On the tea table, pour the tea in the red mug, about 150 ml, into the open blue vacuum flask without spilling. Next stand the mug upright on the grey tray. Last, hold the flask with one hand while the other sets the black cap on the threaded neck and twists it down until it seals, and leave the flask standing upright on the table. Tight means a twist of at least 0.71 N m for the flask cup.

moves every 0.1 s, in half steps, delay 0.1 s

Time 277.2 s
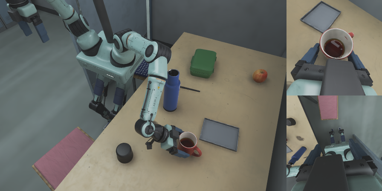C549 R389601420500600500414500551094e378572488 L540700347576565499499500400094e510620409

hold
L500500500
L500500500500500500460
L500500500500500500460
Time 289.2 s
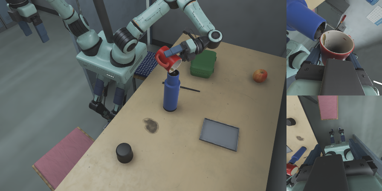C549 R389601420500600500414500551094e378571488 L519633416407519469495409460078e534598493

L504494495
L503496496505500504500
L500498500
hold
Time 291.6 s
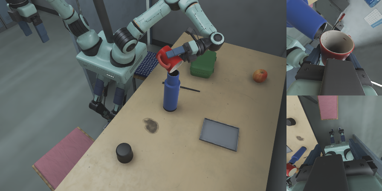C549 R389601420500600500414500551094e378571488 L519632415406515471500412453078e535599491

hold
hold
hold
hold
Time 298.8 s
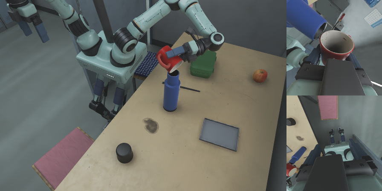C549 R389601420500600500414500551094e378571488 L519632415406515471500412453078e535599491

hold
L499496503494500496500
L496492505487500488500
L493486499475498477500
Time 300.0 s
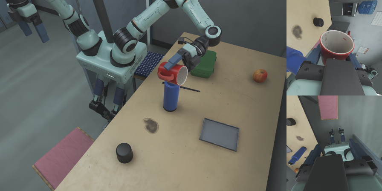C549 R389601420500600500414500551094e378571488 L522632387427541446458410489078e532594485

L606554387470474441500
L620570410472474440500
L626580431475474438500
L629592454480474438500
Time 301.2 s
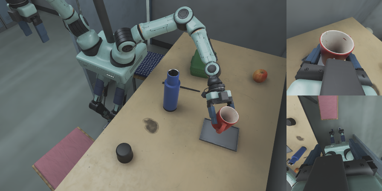C549 R389601420500600500414500551094e378571488 L581677360515548414402492479078e547619475

L515570503
L504536503
hold
L500502500
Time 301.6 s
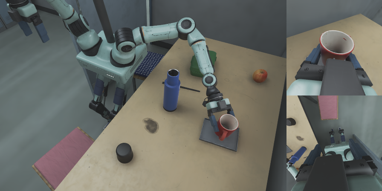C549 R389601420500600500414500551094e378571488 L586691361521546414403500476078e550631475

hold
hold
hold
hold
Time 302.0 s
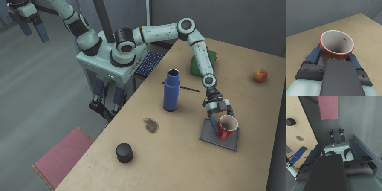C549 R389601420500600500414500551094e378571488 L586691361522546414403500476078e550631474

hold
hold
hold
hold
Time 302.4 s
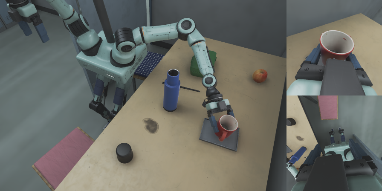C549 R389601420500600500414500551094e378571488 L586691361522546414403500476078e550631474

hold
hold
hold
hold
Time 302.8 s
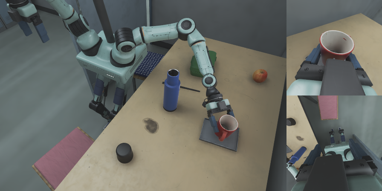C549 R389601420500600500414500551094e378571488 L586691361522546414403500476078e550631474

hold
hold
hold
hold
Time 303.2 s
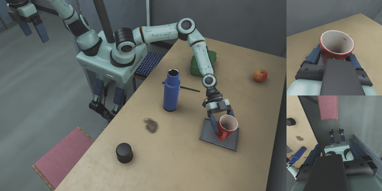C549 R389601420500600500414500551094e378571488 L586691361522546414403500476078e550631474

hold
hold
hold
hold
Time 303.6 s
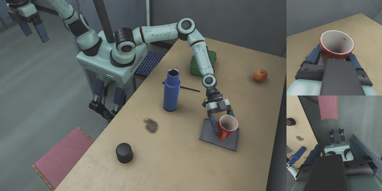C549 R389601420500600500414500551094e378571488 L586691361522546414403500476078e550631474

hold
hold
hold
hold
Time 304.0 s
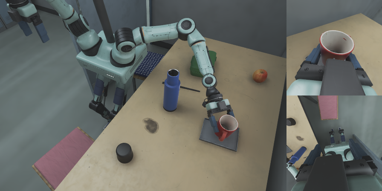C549 R389601420500600500414500551094e378571488 L586691361522546414403500476078e550631474

hold
hold
hold
hold
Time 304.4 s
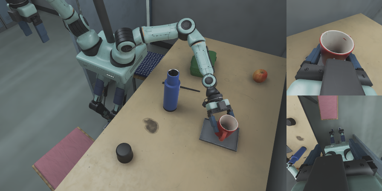C549 R389601420500600500414500551094e378571488 L586691361522546414403500476078e550631474

hold
hold
hold
hold
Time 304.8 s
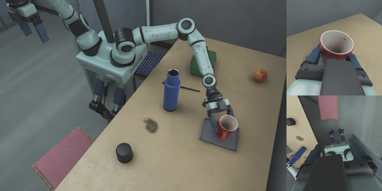C549 R389601420500600500414500551094e378571488 L586691361522546414403500476078e550631474

hold
hold
hold
hold
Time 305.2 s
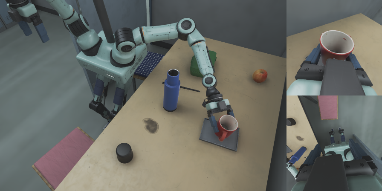C549 R389601420500600500414500551094e378571488 L586691361522546414403500476078e550631474

hold
hold
hold
hold
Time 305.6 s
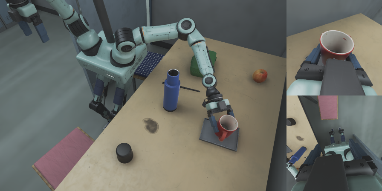C549 R389601420500600500414500551094e378571488 L586691361522546414403500476078e550631474

hold
hold
hold
hold
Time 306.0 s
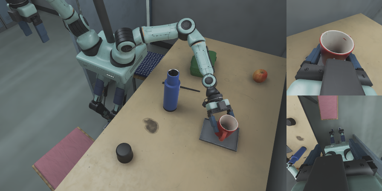C549 R389601420500600500414500551094e378571488 L586691361522546414403500476078e550631474

hold
hold
hold
hold
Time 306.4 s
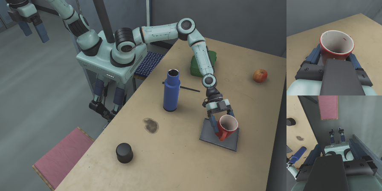C549 R389601420500600500414500551094e378571488 L586691361522546414403500476078e550631474

hold
hold
hold
hold
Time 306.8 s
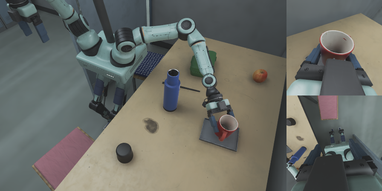C549 R389601420500600500414500551094e378571488 L586691361522546414403500476078e550631474

hold
hold
hold
hold
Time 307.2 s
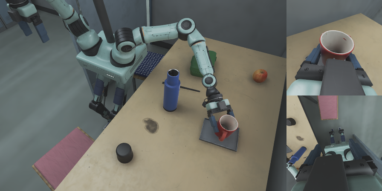C549 R389601420500600500414500551094e378571488 L586691361522546414403500476078e550631474

hold
hold
hold
L499510503
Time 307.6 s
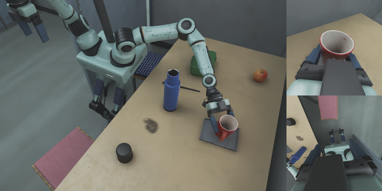C549 R389601420500600500414500551094e378571488 L586691361522546414403500476078e550631474

L499524503498500501500
L499536503
L501538502
L498528505
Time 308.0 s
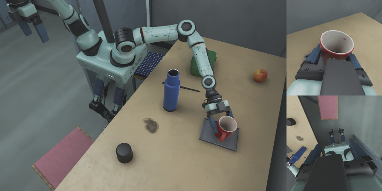C549 R389601420500600500414500551094e378571488 L586695361521545414403500476078e550635475

L496518509
L495508512
L497508511
hold
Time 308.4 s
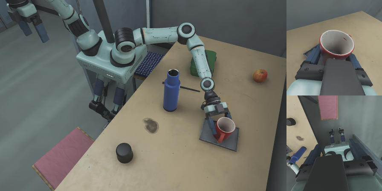C549 R389601420500600500414500551094e378571488 L585698362522545413403500476078e551639476

L499504503501500502516
hold
hold
hold
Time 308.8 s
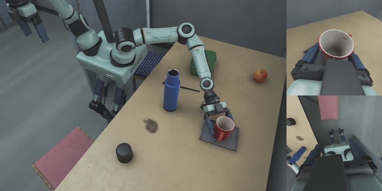C549 R389601420500600500414500551094e378571488 L585699363521545413403499476094e551639477

L500500500
hold
hold
hold
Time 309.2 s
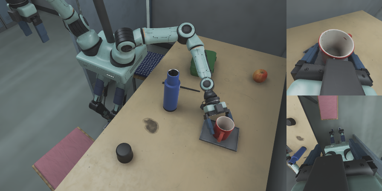C549 R389601420500600500414500551094e378571488 L585699363521545413403499476094e551639477

hold
hold
hold
hold
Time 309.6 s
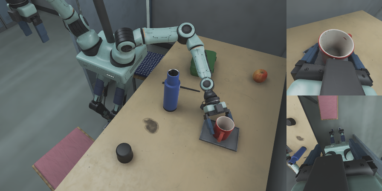C549 R389601420500600500414500551094e378571488 L585699363521545413403499476094e551639477

hold
hold
hold
hold
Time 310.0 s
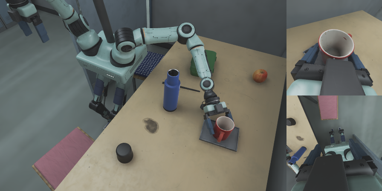C549 R389601420500600500414500551094e378571488 L585699363521545413403499476094e551639477

hold
hold
hold
hold
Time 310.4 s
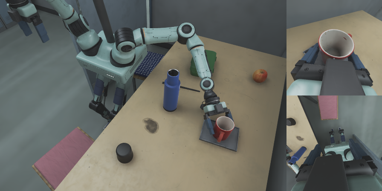C549 R389601420500600500414500551094e378571488 L585699363521545413403499476094e551639477

hold
hold
hold
hold
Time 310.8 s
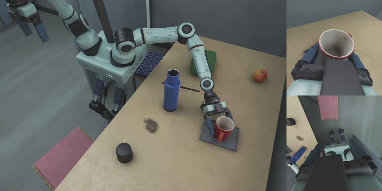C549 R389601420500600500414500551094e378571488 L585699363521545413403499476094e551639477

hold
hold
hold
hold
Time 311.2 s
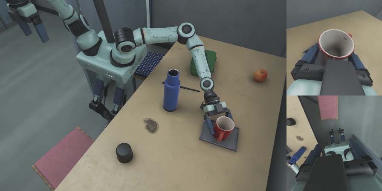C549 R389601420500600500414500551094e378571488 L585699363521545413403499476094e551639477

hold
hold
hold
hold
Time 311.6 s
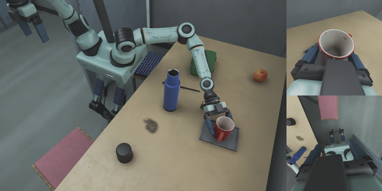C549 R389601420500600500414500551094e378571488 L585699363521545413403499476094e551639477

hold
hold
hold
hold
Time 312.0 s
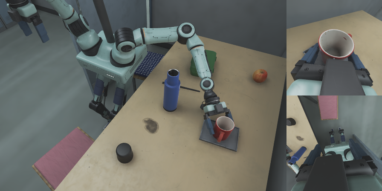C549 R389601420500600500414500551094e378571488 L585699363521545413403499476094e551639477

hold
hold
hold
hold
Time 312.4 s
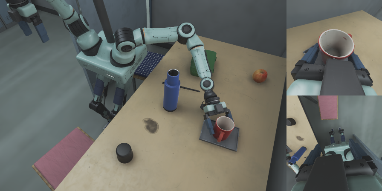C549 R389601420500600500414500551094e378571488 L585699363521545413403499476094e551639477

hold
hold
hold
hold
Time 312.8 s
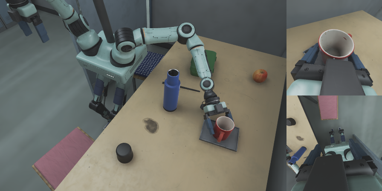C549 R389601420500600500414500551094e378571488 L585699363521545413403499476094e551639477

hold
hold
hold
hold
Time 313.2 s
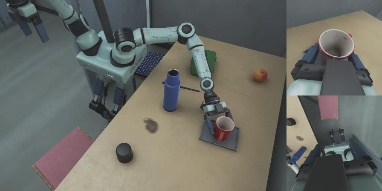C549 R389601420500600500414500551094e378571488 L585699363521545413403499476094e551639477

hold
hold
hold
hold
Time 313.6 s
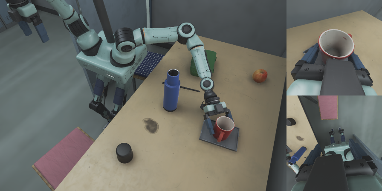C549 R389601420500600500414500551094e378571488 L585699363521545413403499476094e551639477

hold
hold
hold
hold
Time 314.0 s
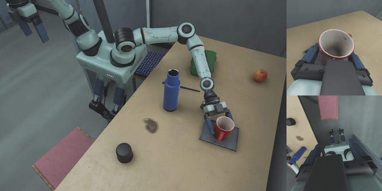C549 R389601420500600500414500551094e378571488 L585699363521545413403499476094e551639477

hold
hold
hold
hold
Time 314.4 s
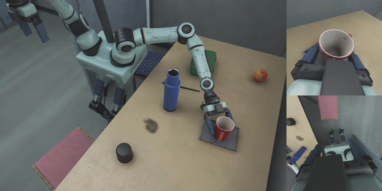C549 R389601420500600500414500551094e378571488 L585699363521545413403499476094e551639477

hold
hold
hold
hold
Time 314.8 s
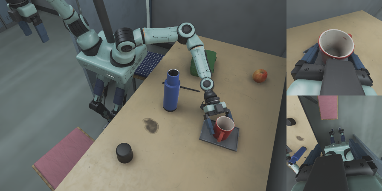C549 R389601420500600500414500551094e378571488 L585699363521545413403499476094e551639477

L497492515
L492482533
L483458563503498501500
L473436574504496503500
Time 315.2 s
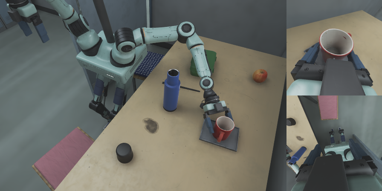C549 R389601420500600500414500551094e378571488 L585698365522545413403499475094e550638479

L465410545509490504500
L458398497515482508500
L455390451521478510500
L457390437523474511500
